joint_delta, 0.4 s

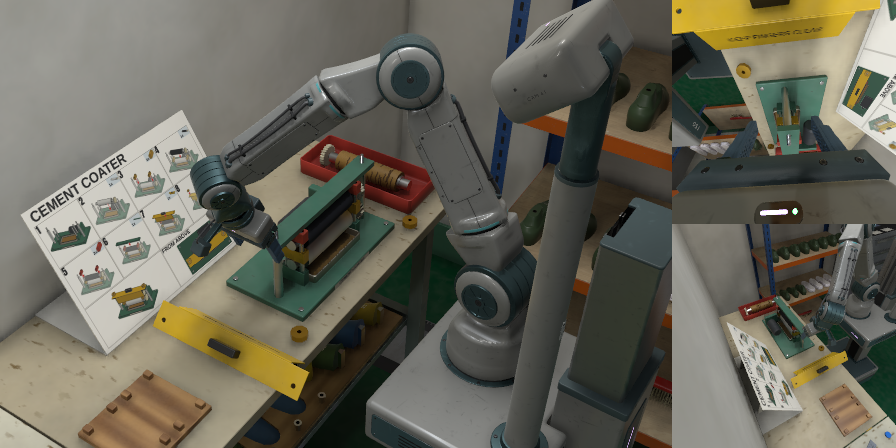R joints 3 24 38 109 -39 71 -39, 476 115 183, 3 -44 -90, 100 4 1, 76. Torso joints 483. Base. Camera -352 1030 1208, 46 -64 -62, -81 -59 1

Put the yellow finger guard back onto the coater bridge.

R322629484384440652643500 B500500500
